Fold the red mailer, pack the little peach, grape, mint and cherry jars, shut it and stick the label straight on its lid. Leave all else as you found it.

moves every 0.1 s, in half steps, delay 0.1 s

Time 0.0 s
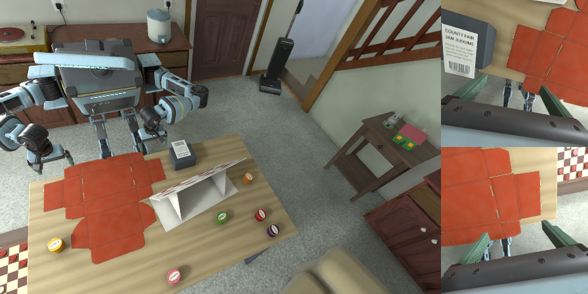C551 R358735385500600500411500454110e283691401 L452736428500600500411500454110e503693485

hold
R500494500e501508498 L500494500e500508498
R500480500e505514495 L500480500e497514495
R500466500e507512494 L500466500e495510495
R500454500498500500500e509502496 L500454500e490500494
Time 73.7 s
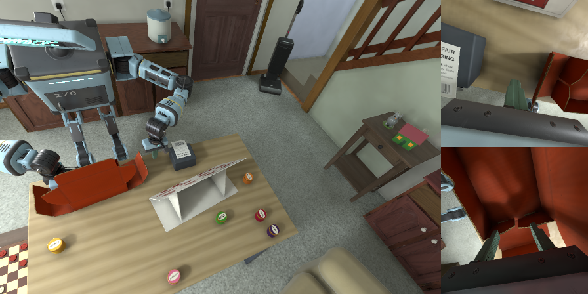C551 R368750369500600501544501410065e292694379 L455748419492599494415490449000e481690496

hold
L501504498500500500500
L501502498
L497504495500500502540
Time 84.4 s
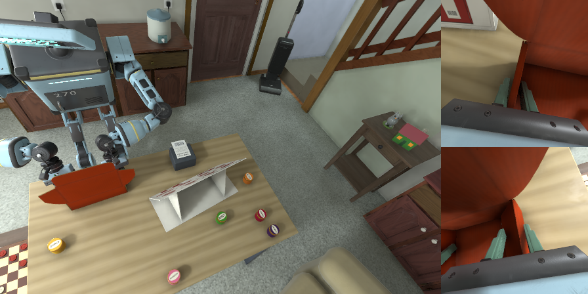C551 R373757365530581450411505454039e281709384 L422763390539582458414515451022e457714466

hold
hold
hold
R483510488491500523486
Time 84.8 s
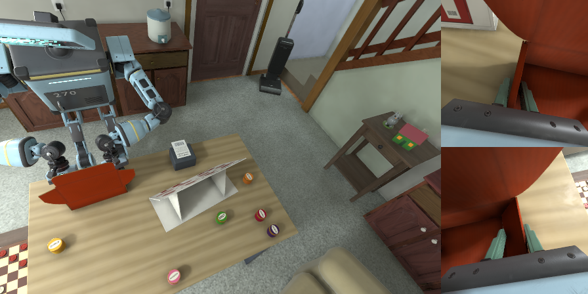C551 R373758365527582449411501454039e281709384 L422763390539582458414515451022e457714466

R468516481482500542500
R474522480483502537500
R483530480488502528500
R485540481493502520500
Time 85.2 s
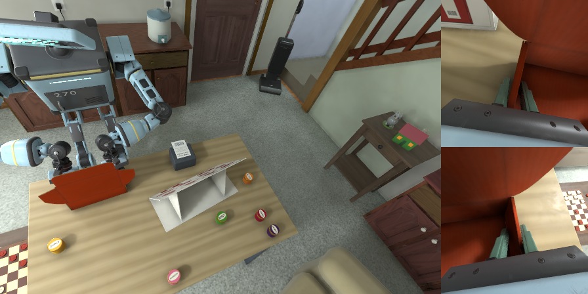C551 R370760363511579440414477455026e288709384 L422763390539582458414516451022e457714466

R486544485496502517500
R489538488
R491532490500500508500e506504500
Re502502500
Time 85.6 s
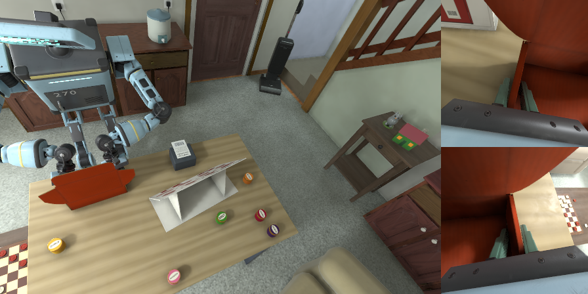C551 R369762362505578438415470456027e291709384 L422763390539582458414515451022e457714466

hold
R491532490
R492538492
R492544492
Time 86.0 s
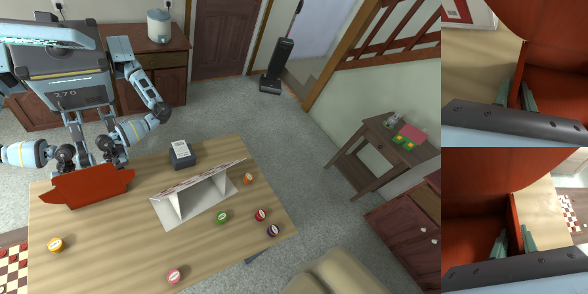C551 R369762362504578438416469456027e291709383 L422763390539582458414515451022e457714466

R492544492
R492544492499500502506
hold
hold
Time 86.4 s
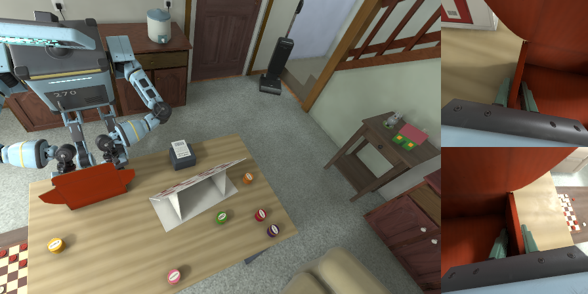C551 R369763362503579438416469456028e291709384 L422763390539582458414515451022e457714466

hold
hold
hold
R494544491496498501510
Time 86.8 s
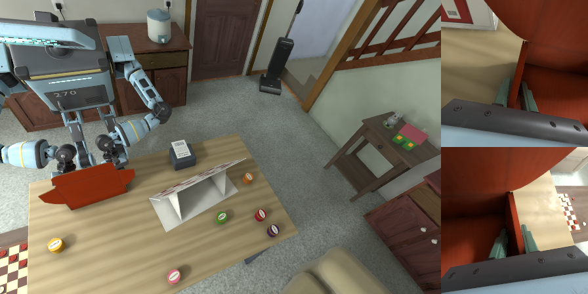C551 R369763362503579438415469457028e291709384 L422763390539582458414515451021e457714466

R494548491496498501506
R492548492
hold
hold
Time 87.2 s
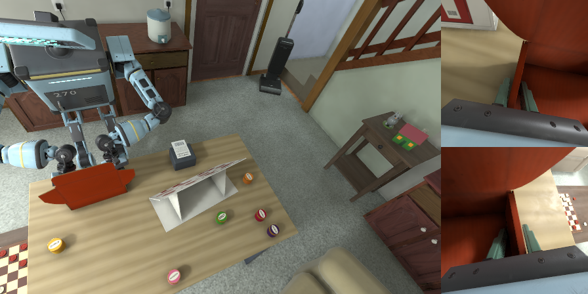C551 R369764362503579439416469456034e291710384 L422763390539582458414515451021e457714466

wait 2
R497508497501500489506 L503500497498506490518
R501470504505500480500 L503470497500510485500
R497432511502500483500e469472491 L500434506
R490406525e479458489 L491408523
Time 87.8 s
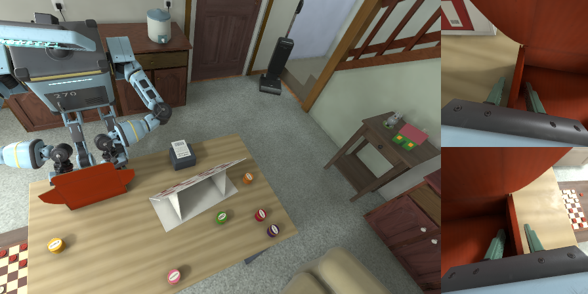C551 R368757363510581442413479455040e286707383 L422756391541581458413521455039e458711465

R485406537e487460489 L486408536
R482418535e494464491 L484418535500500498500
R486454520 L489452521
R495486505 L496484507
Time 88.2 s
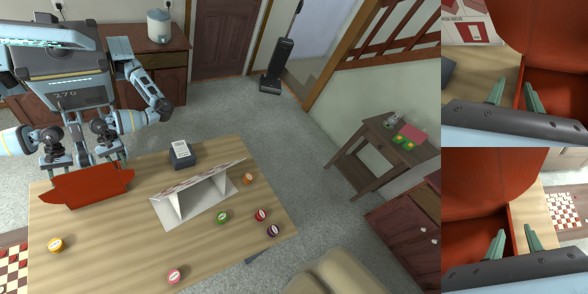C551 R365740370512580441413480455040e284700381 L419739397542580457413521455039e460704464

hold
hold
R500502500
hold
R499502504 L499502502
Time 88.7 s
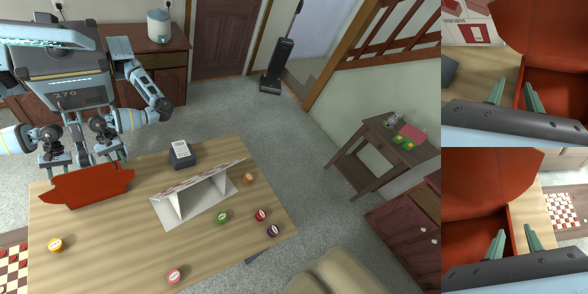C551 R365740370511580442413479455040e284700381 L419739398543580457414522455039e460704464

hold
hold
hold
R471490516509500496540 L515492535502500510540
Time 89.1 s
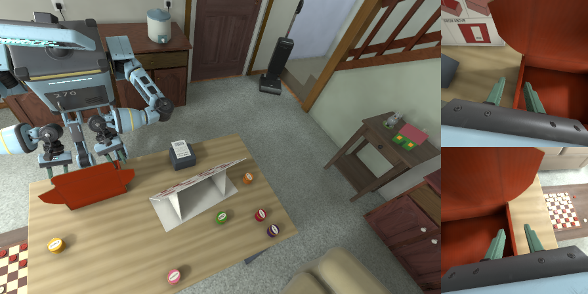C551 R365740370511580442413479455040e284700381 L419739398543580457414522455039e460704464

R440480532518502491500 L533480572505500521500e557492564
R429474538522504490500 L540474587508500525500e568486582
R430474540525504492500 L542472586508500523500e561486588
R431476538525502492500 L542474584508498523500e556484593
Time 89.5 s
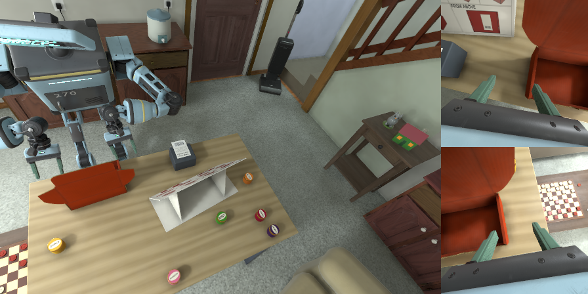C551 R351734378515588455411492455080e268697383 L426734415529587460411509456079e472702480

R436478534522502490500 L536476580508498523500
R460486522513502495500 L521486550506500515500
R485494508 L508496516
hold
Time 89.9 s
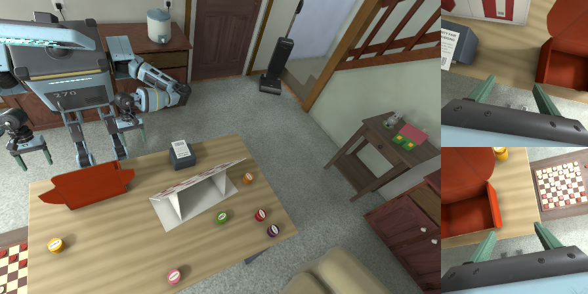C551 R342731383519591463411500455080e257695386 L431730426519591463410501455079e479699493

hold
hold
L499500502
B499501499
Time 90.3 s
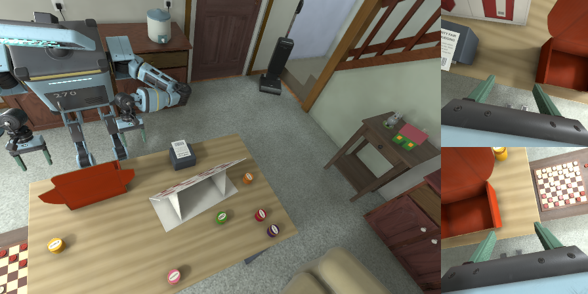C551 R342731382519591464411500455080e257695386 L431730426519591463411501455079e479699494

B498502496
B495505492
B491508488
R500500502 B488511483
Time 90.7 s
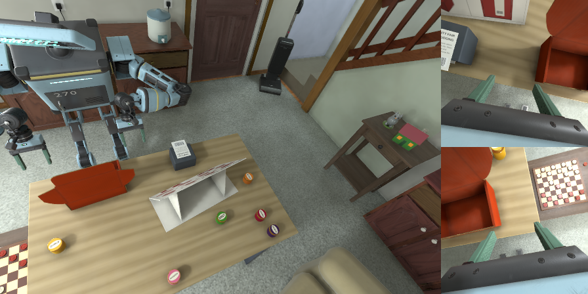C551 R340731384518591463410500457080e256695388 L430731426519591463410501457079e479699493

B486513479
B484515475
B482518472
B479520468
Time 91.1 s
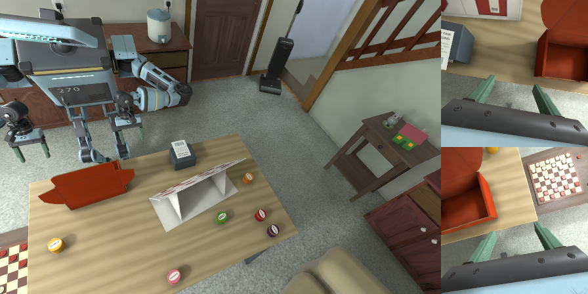C551 R334731394515591462407500464080e250695406 L427731429516591462407501464079e481699492

B476523464
B474525460
B472528456
B470530454
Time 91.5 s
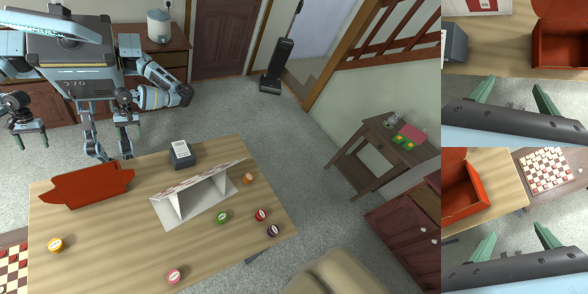C551 R325731410510591461403500475080e244695433 L422731434511591460403501476079e483699490

B469531452
B467533448
B465535446
B463536443
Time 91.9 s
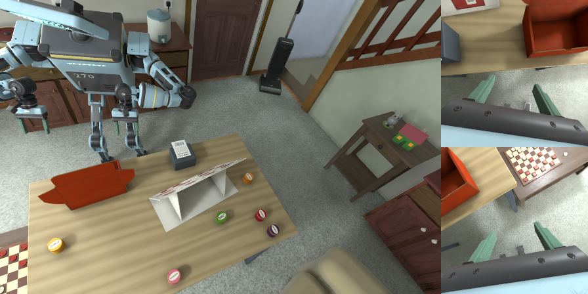C551 R319731430505591459401500489080e241695458 L418731440505591459401501489079e486699487

B463538441
B462539440
B461540439
B460541437
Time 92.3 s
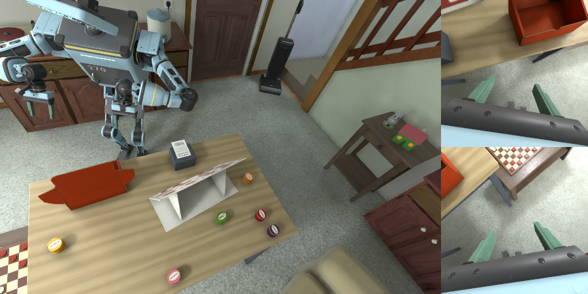C551 R314731457498591459400500507080e242695498 L413731449498591459400501507079e488699483

B459542436
B459542435
B459541436
B459542435
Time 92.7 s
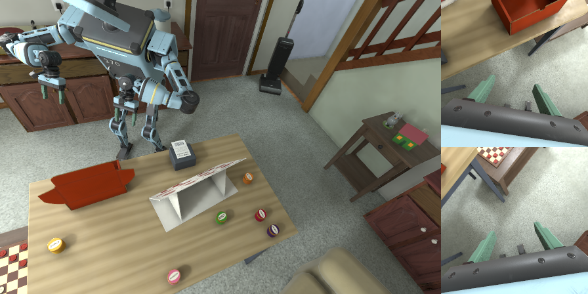C551 R314731486490591460404500526080e252695540 L410730459490591460404501527079e491699478

B459542436
B459542435
B460541436
B461540438
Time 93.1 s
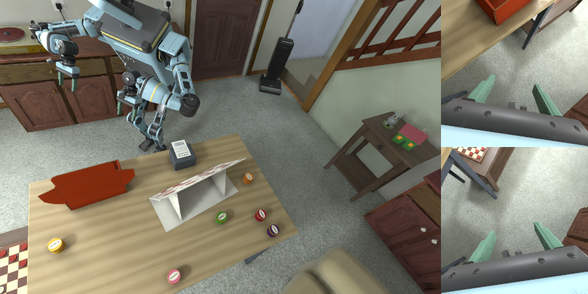C551 R321731516482591463411500545080e270695581 L409730470482591463411501545079e492699473

B461539439
B462538441
B463537443
B464536444
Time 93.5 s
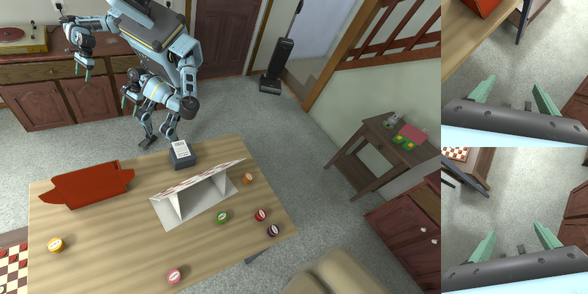C551 R333731544475591468422500562080e301695623 L410730481475591467422501563079e491699466

B466534447
B468533450
B469531452
B471529454
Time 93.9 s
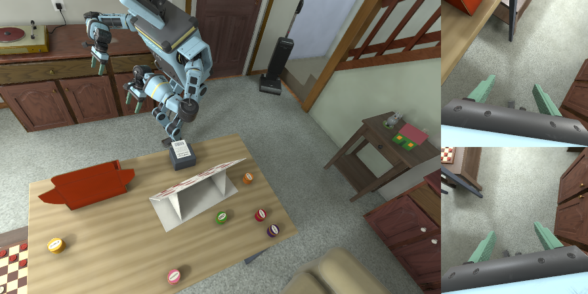C551 R346731563470591472432500574080e327695646 L413731489470591472433501574079e491699462

B473526459
B475524462
B477521466
B480519469
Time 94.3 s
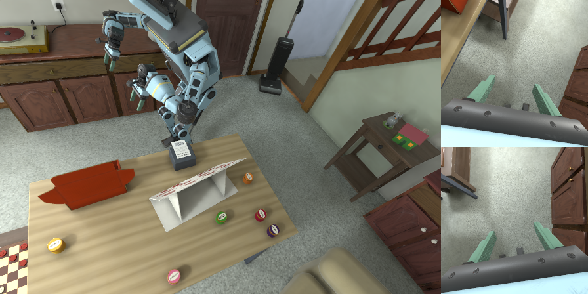C551 R358731577467591476442500581080e349695661 L416731495467591475442501581079e489699459

B483517473
B485515477
B487512481
B490509485
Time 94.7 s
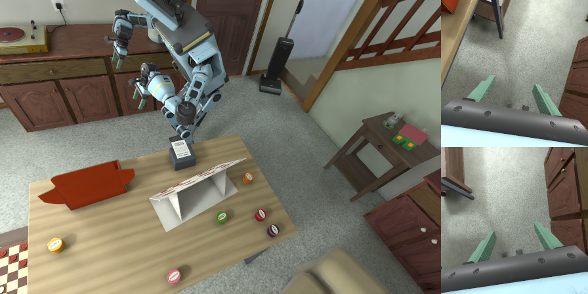C551 R366731583465591478447500585080e360695667 L417731498465591478448501585079e489699457

B493506489
B496504494
hold
B497502500
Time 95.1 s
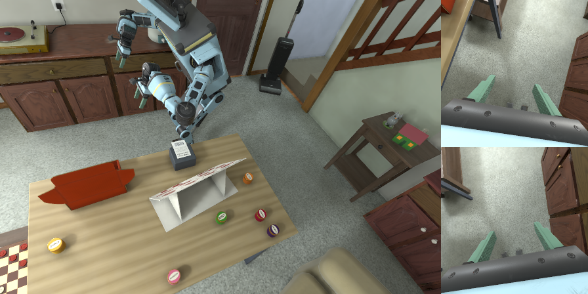C551 R369731586465591479450500586080e368695671 L418731499465591479450501587079e488699456

B492506500
B486510500
R506498499500500500500 B481514500
R504498499 B476518500
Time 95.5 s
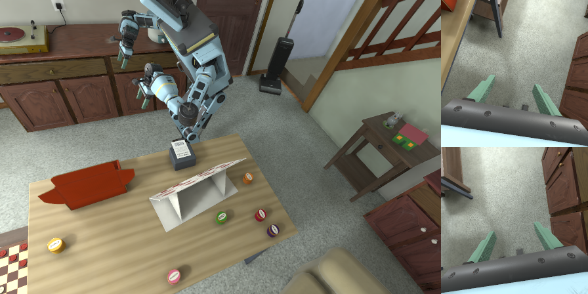C551 R374731586465591479450500586080e371695671 L423731499465591479450501587079e492699456

B472521500
B468524500
B464527500
B460530500
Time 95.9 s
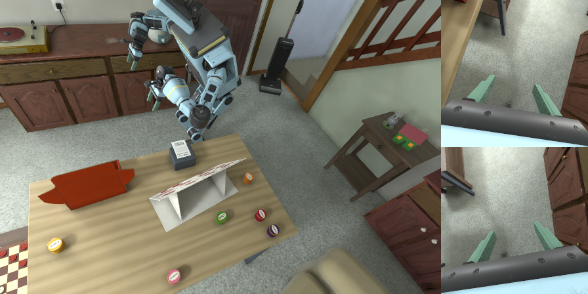C551 R390731584465591479450500586080e386695669 L439731497465591479450501587079e507699454

B457532500
B455534500
B453536500
B451537500
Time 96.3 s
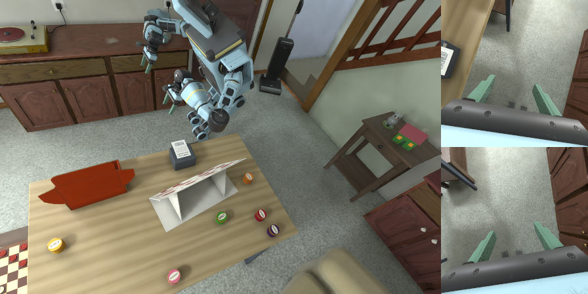C551 R417731581465591479450500586080e416695665 L466731494465591479450501587079e537699451

B450537500
L500500500 B449538500
B449539500
B450537500
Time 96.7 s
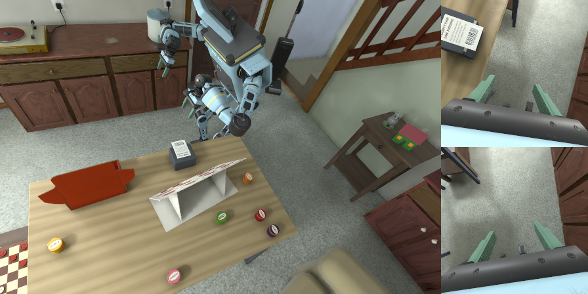C551 R445731577465591479450500586080e444695662 L494731491465591479450501587079e564699447

B451536500
B453535500
B455534500
B458532500
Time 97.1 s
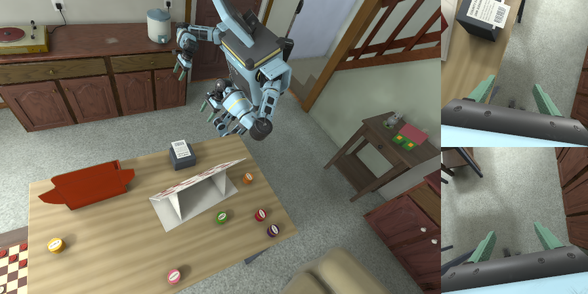C551 R471731574465591479450500586080e470695659 L520731488465591479450501587079e590699445

B461530500
B464527500
B468524500
B473521500
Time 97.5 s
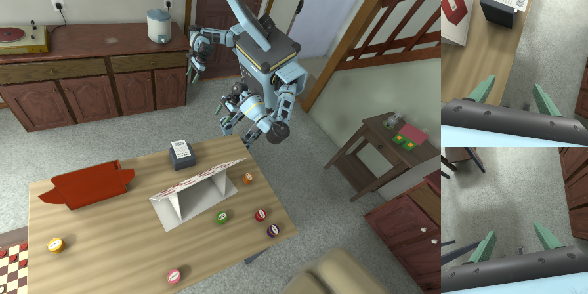C551 R491731572465591479450500586080e490695657 L540731485465591479450501587079e610699442

B477517500
B482513500
B487510500
B492506500
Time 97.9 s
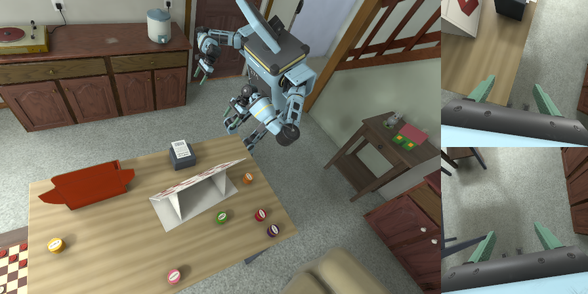C551 R501731571465591479450500586080e498695656 L550730484464591479450501587079e619699441

hold
B501504505
B504509512
B507516521
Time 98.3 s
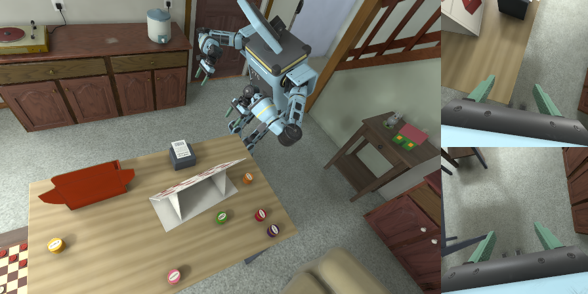C551 R502731569465591479449501586080e501695655 L552730483465591478449501586079e623699440

B508522529
B510526535
B511530540
B512533543
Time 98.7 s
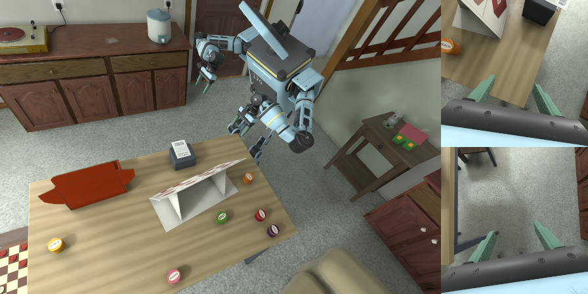C551 R506731547467591476441500581080e497695635 L564731466467591475441501581079e636699431

B512535546
B513535547
B513535547
B512533544
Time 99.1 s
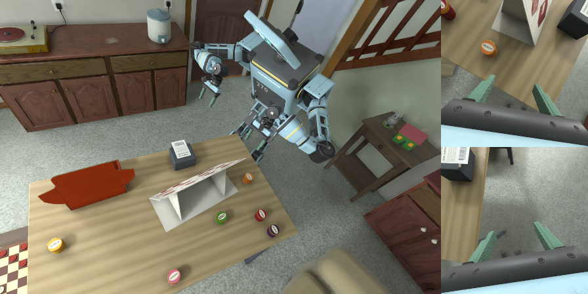C551 R516731514471591472430500572080e494695601 L584731442471591471430501572079e660699419

B511530540
B509526535
B508521529
B506515521
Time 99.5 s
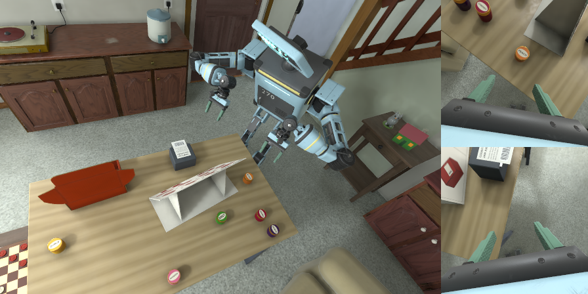C551 R528731487475591468422500562080e496695566 L605731424475591467422501563079e687699410

B504510514
hold
hold
hold
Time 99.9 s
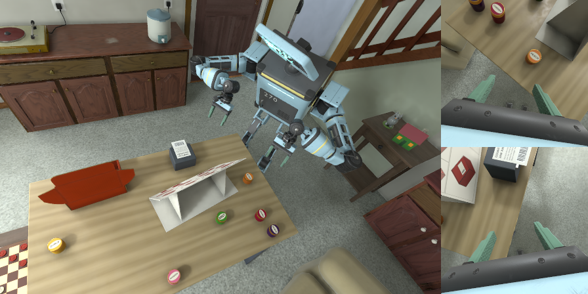C551 R531731482476591468420500560080e497695560 L610731421476591467420501561079e691699408

hold
hold
hold
hold
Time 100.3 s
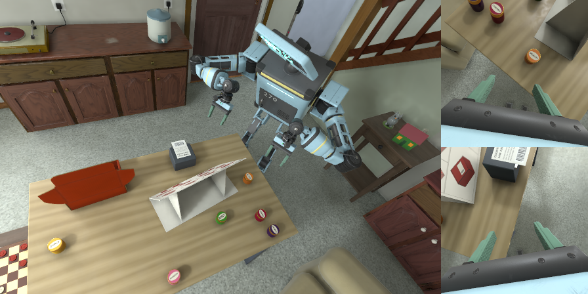C551 R531731482476591467420500560080e497695560 L609731421476591467420501561079e691699409

hold
R532506465502488500500 L500506459502492500500
R563512431502476500500 L499512416502482500500
R576514417502474500500 L499516399502478500500
R574514417502474500500e527512401 L500516401502478500500
